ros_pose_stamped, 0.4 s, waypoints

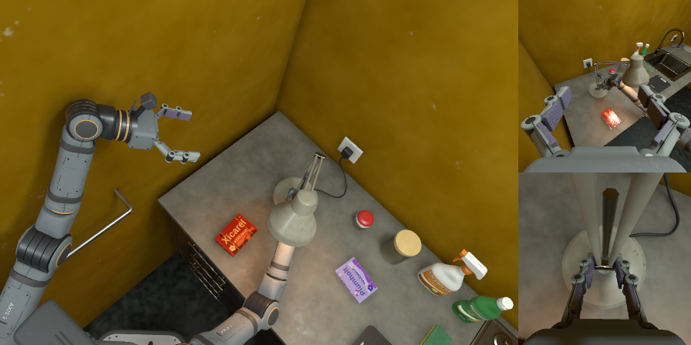R 648 -565 962, 56 -21 -80, -36 -93 -1, 32. L 550 -205 1446, 18 -91 -38, -97 -24 11, 106. Camera 84 -253 2197, 46 -12 -88, 2 -99 14
right_pose: {position: {x: 0.6481, y: -0.5652, z: 0.9618}, orientation: {x: 0.933, y: -0.174, z: 0.309, w: 0.055}}
right_gripper: {position: 0.0316}
left_pose: {position: {x: 0.5503, y: -0.2053, z: 1.4463}, orientation: {x: 0.672, y: -0.489, z: 0.408, w: 0.376}}
left_gripper: {position: 0.1060}

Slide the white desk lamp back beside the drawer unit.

right_pose: {position: {x: 0.6526, y: -0.5198, z: 0.9665}, orientation: {x: 0.943, y: 0.094, z: 0.319, w: -0.034}}
right_gripper: {position: 0.0005}
left_pose: {position: {x: 0.5499, y: -0.2055, z: 1.4469}, orientation: {x: 0.672, y: -0.489, z: 0.408, w: 0.376}}
